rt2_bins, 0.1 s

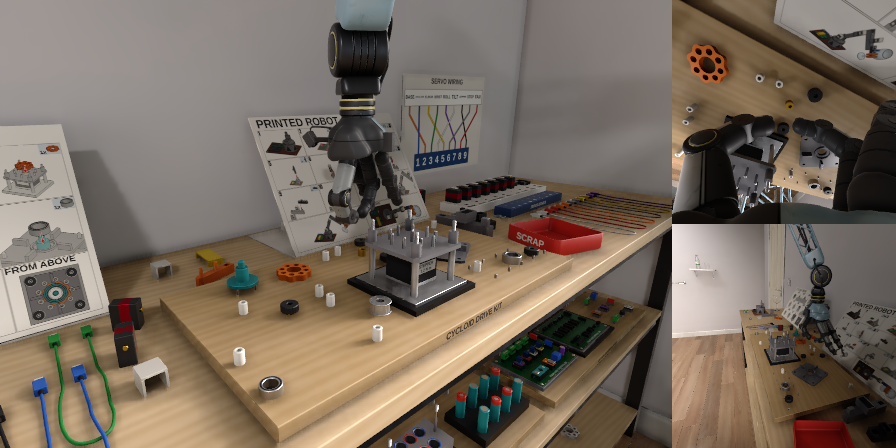R 639 306 94, 0 0 -100, 47 -88 0, 21, tips 0 -23 158, 30 122 159, 0 21 160, -30 122 159. Camera 73 726 293, 80 -53 -29, -55 -83 -1

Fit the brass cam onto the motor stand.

0 128 128 121 128 127 118 221 128 128 128 128 128 128 128 128 128 128 128 128
